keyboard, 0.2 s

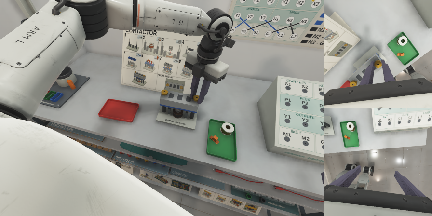R 370 277 35, 0 100 0, 87 0 -49, 128. L 137 389 389, 0 100 0, 65 0 -76, 27. Base. Head 29 49. Camera 532, 0 76 65, 100 0 0

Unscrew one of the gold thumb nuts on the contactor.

L> q25 x27
